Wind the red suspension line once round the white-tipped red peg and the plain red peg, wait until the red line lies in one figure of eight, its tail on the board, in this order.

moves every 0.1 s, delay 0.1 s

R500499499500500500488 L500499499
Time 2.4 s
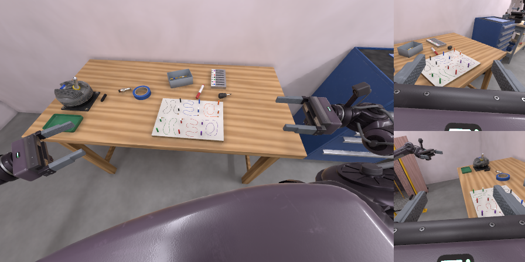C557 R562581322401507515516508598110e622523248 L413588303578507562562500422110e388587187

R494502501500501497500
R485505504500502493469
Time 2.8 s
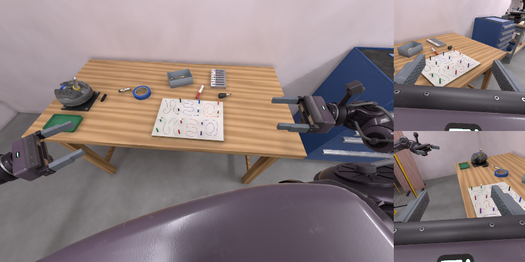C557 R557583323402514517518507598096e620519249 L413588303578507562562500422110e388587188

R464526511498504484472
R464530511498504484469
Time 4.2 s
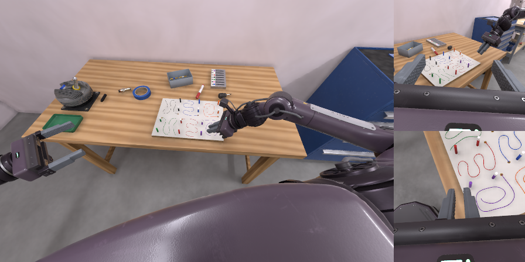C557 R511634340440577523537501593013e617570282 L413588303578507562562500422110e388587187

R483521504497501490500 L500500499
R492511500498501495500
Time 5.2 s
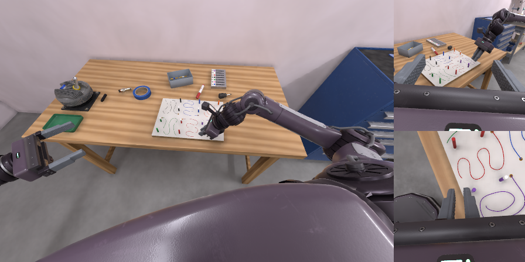C557 R503642343452585519538500593013e603586292 L413588303578507562562500422110e388587187

R483509507495500487500
R484511507494500485500e454499536
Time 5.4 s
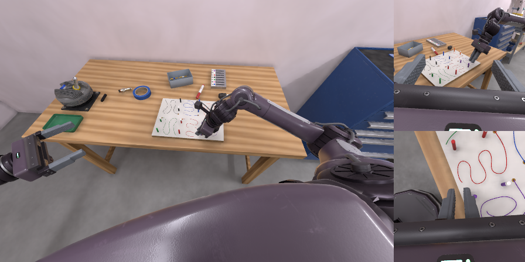C557 R499644344459590516538501593013e596589298 L413588303578507562562499422110e388587187

R486513506494500484500e454490536
R489515505496500487500e462489527
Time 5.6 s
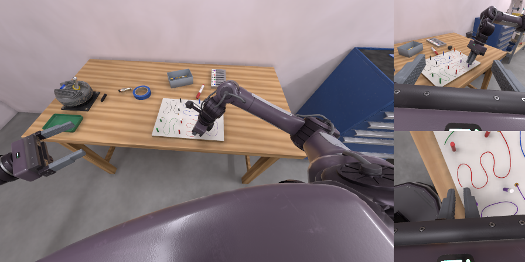C557 R496647346469594512538500593013e586589305 L413588303578507562562499422110e389587187

R490518504498500493500e474493516
R494519503499500497500e486494509
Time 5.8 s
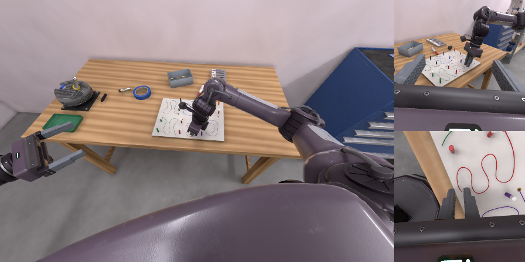C557 R493651347478597509538500593013e578587311 L413588303578507562562499422110e389587187

R498518501e494494506
R499515500e498495504
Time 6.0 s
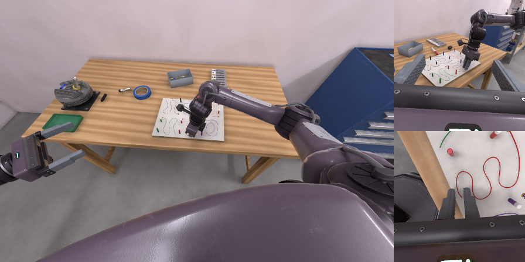C557 R492655348480598509538500593013e574586313 L413588303578507562562499422110e389587187

R500510500e499497502
R501505499e499498501
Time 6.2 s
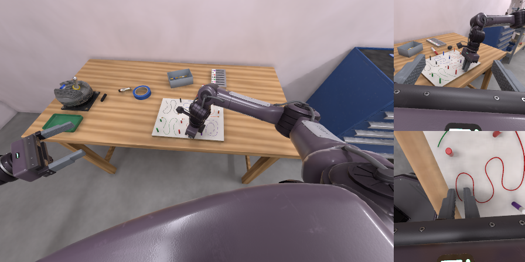C557 R491659348479597509538500593013e574584314 L413588303578507562562499422110e389587187

hold
hold
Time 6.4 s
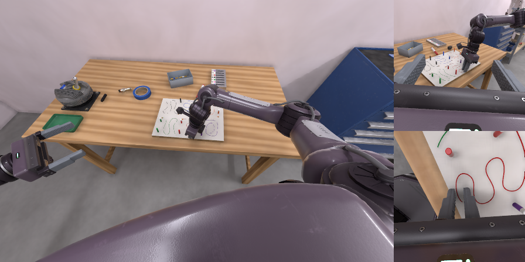C557 R491659348479597509538500593013e574584315 L413588303578507562562499422110e389587187

R502502499500500500487
hold
hold
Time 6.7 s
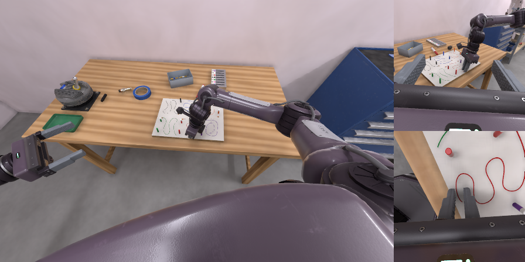C557 R491659348479597509538500593013e574584315 L413588303578507562562499422110e389587187

hold
hold
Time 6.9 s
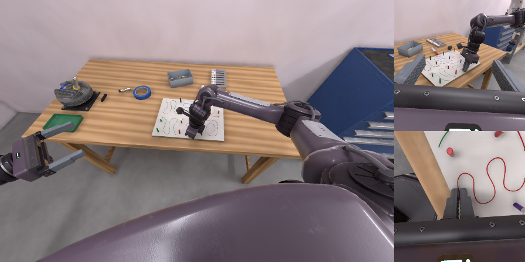C557 R491659348479597509538499593000e574584315 L413588303578507562562499422110e389587187

hold
hold
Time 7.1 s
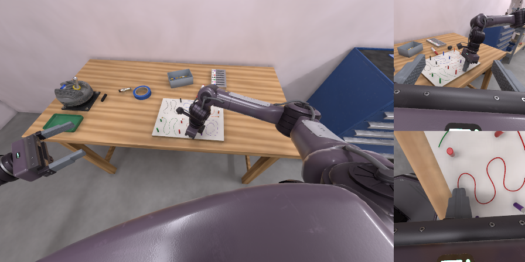C557 R491659348479597509538500593000e574584315 L413588303578507562562499422110e389587187

R502499500
R502495500
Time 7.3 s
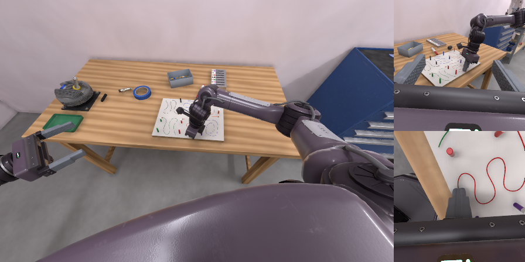C557 R491659348479597509538500593000e574584315 L413588303578507562562499422110e389587187

R500492504500501501500
R496492509501501502500
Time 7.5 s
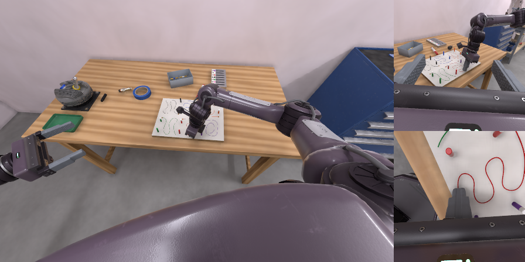C557 R491658348479597509538500593000e574583314 L413588303578507562562499422110e389587187

R493495512502501503500
R492498513502501505500
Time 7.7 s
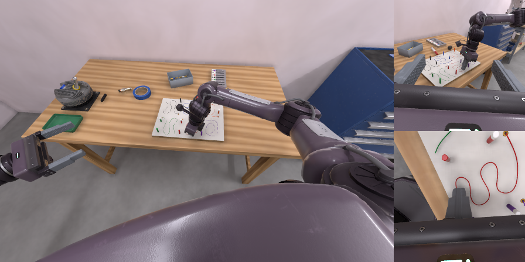C557 R490656351478597510539500592000e573583315 L413588303578507562562499422110e389587187

R494499510
R499499504501500502500
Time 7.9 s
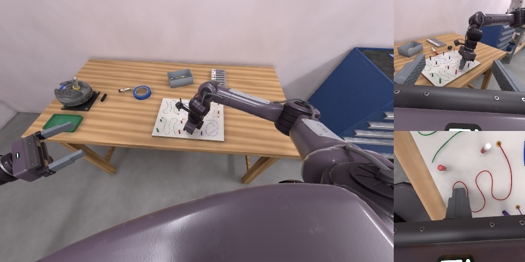C557 R488656354474596511539500592000e573583315 L413588303578507562562499422110e389587187

R500499500
hold
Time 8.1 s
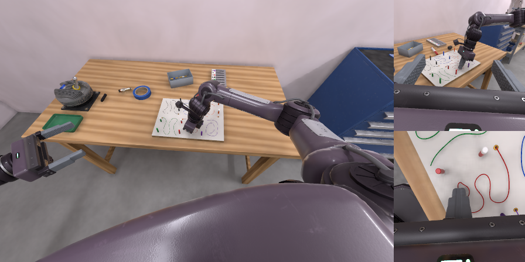C557 R488656354473596512539500592000e573583315 L413588303578507562562499422110e389587187

hold
hold
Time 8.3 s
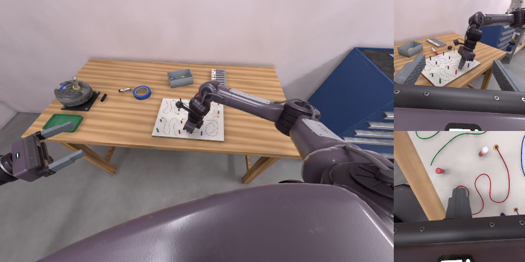C557 R488656354473596512539500592000e573583315 L413588303578507562562499422110e389587187

hold
R502499498
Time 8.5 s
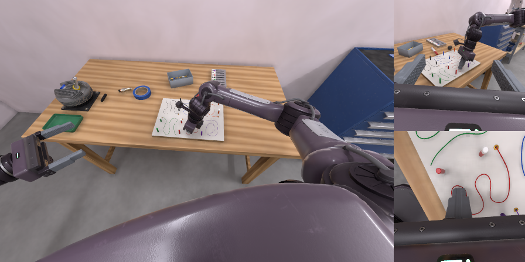C557 R488656354473596512539500592000e573583315 L413588303578507562562499422110e389587187

hold
hold
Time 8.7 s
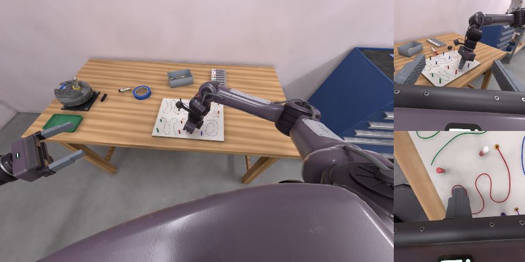C557 R488656354473596512539500592000e573583315 L413588303578507562562499422110e389587187

R500499501500500501500
R494499507502501505500
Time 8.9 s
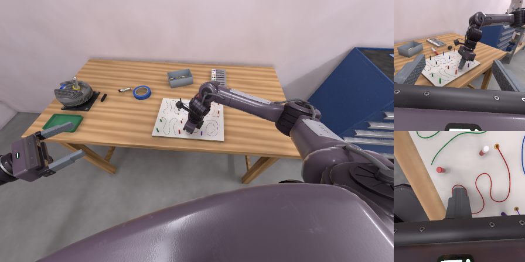C557 R488656354473596512539500592000e574583315 L413588303578507562562499422110e389587187

R487499512504501509500
R481499514505501512500
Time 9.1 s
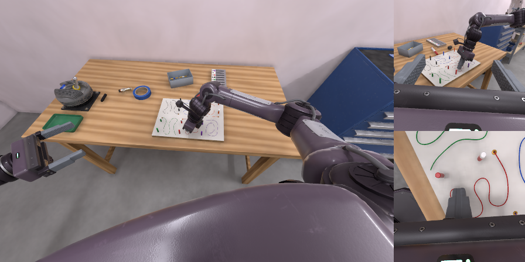C557 R486656356469594514540500592000e574583315 L413588303578507562562499422110e389587187

R476498514507502515500
R474498510506502513500
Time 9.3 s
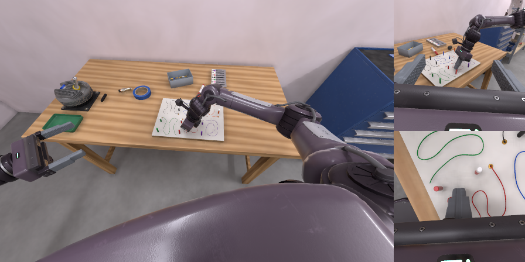C557 R481656359460590518541500591000e575585314 L413588303578507562562499422110e389587187

R473497505505501510500
R473497496503501506500
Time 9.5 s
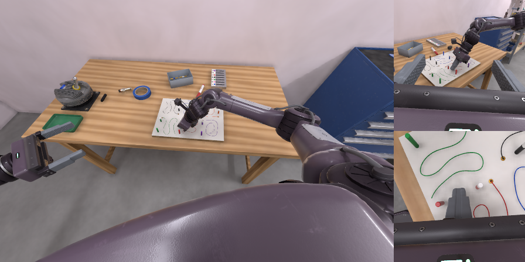C557 R474656361452585522542500591000e575587312 L413588303578507562562499422110e389587187

R477499487501502503500
R484499480501502501500
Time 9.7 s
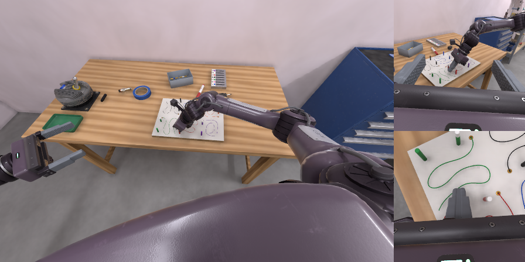C557 R469655360450583524543500590000e573588312 L413588303578507562562499422110e389587187

R491499475
R500499474500501500500
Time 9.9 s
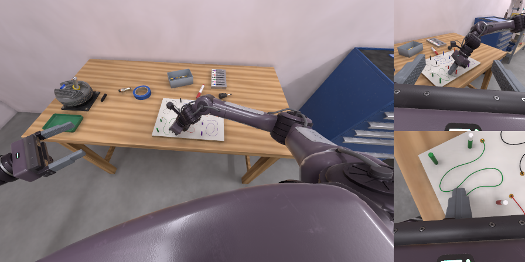C557 R466655355450583525544500590000e572590311 L413588303578507562562499422110e389587187

R508500474500502500500
R516500478
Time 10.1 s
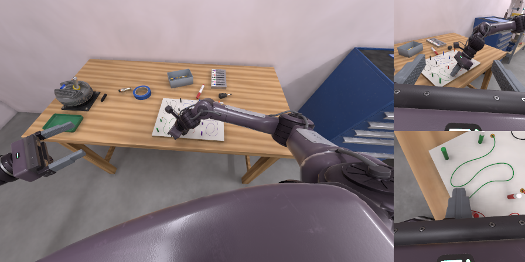C557 R466655350450583525545500589000e573591310 L413588303578507562562499422110e389587187

R522500484500501500500
R526500492500502500500
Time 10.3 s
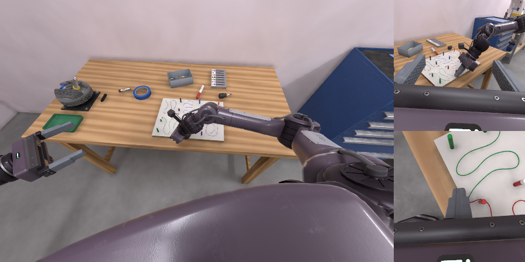C557 R470655345451583526546499589000e577591309 L413588303578507562562499422110e389587187

R527499499
R526499508500501501500
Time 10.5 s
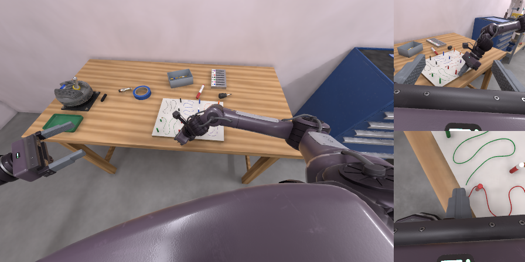C557 R475655344451583527547499588000e582590307 L413588303578507562562499422110e389587187

R522500516500501501500
R515500522500501500500
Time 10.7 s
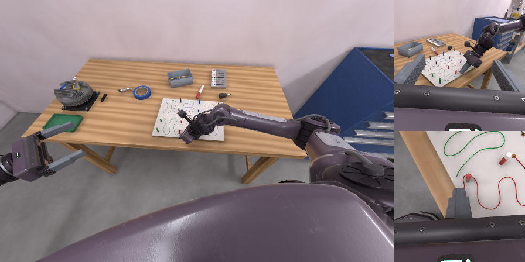C557 R481655347451583527548500588000e587589305 L413588303578507562562499422110e389587187

R507499525500502500500
R497498525
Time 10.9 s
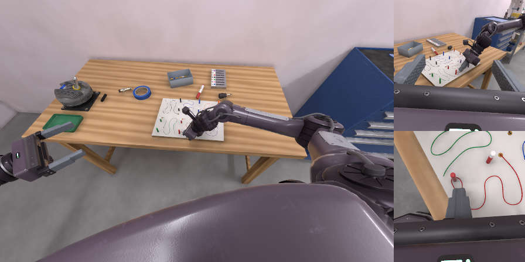C557 R483656352451583528549500587000e588587305 L413588303578507562562499422110e388587187

R489499523500501501500
R482499518501502501500
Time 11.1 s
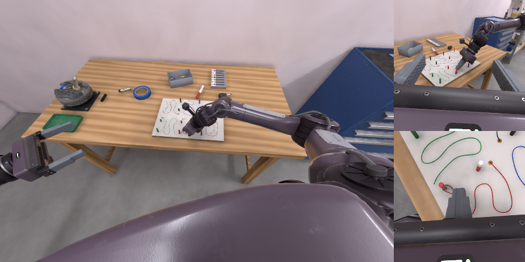C557 R482655358451582528550500587000e586587307 L413588303578507562562499422110e388587187

R478499512
R475499509500501500500
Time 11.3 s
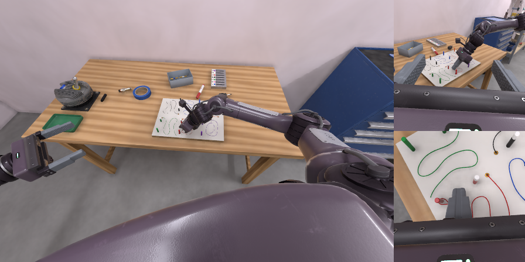C557 R477656361451582529551500586000e581588309 L413588303578507562562499422110e389587187

R476499510500502501500
R481499515501502501500
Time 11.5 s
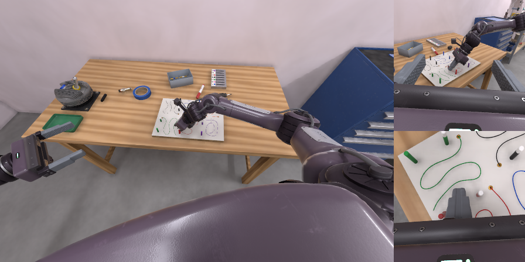C557 R471655363451582529552500586000e575589311 L413588303578507562562499422110e389587187

R488499521
R497499525501502501500
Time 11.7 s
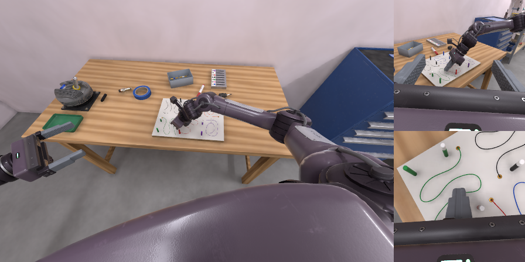C557 R467655367451582531553500585000e571589312 L413588303578507562562499422110e389587187

R506498525
R515498522
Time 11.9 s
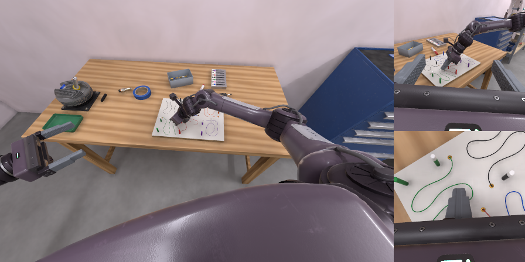C557 R467656373451581532554500584000e567588314 L413588303578507562562499422110e389587187

R520499518500502500500
R526499512
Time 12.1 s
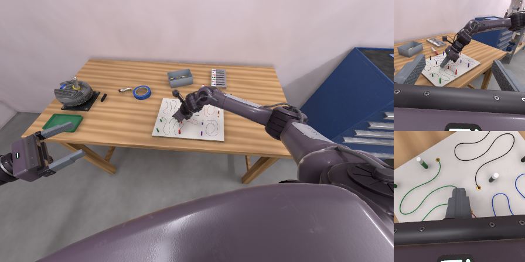C557 R471655378451581532555500584000e567587314 L413588303578507562562499422110e389587187

R530499506501502500500
R534500503
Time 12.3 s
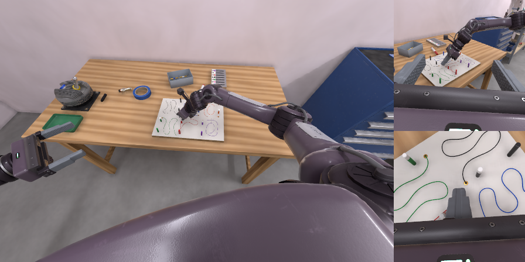C557 R476655380452581533556500583000e570586314 L413588303578507562562499422110e389587186

R537500502500502501500
R540499502
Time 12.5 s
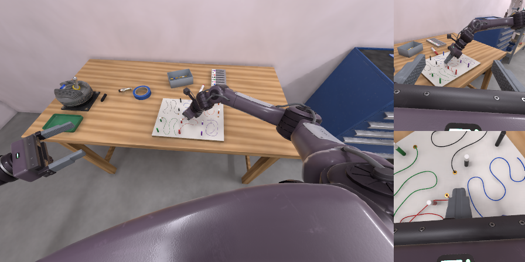C557 R484655381452581534557499582000e575586313 L413588303578507562562499422110e389587187

R540499501500502500500
R539499502500502500500
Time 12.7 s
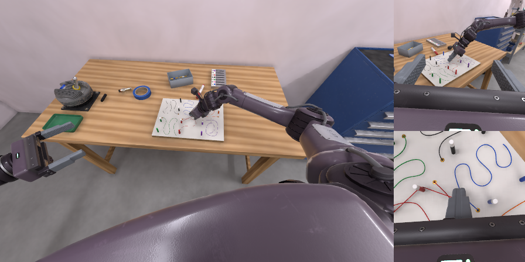C557 R493655382452581534558500581000e581585311 L413588303578507562562499422110e389587187

R538500503499502500500
R535501507
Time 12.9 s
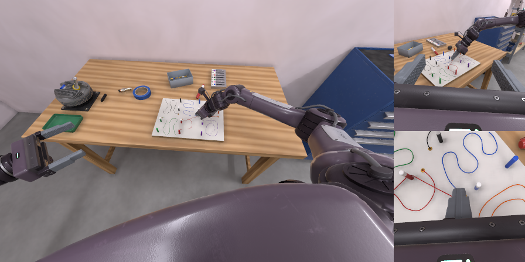C557 R501655382453581535559500580000e587583308 L413588303578507562562499422110e389587187

R530501509500501500500
R525502508
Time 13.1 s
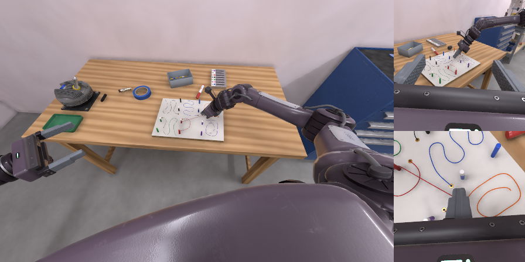C557 R508656384453581535560500580000e591582307 L413588303578507562562499422110e388587187

R520502506
R516502505
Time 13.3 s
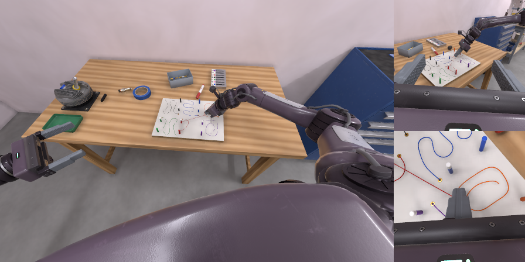C557 R513656386453581535561500580000e593581306 L413588303578507562562499422110e388587187

R512500503
R507500501
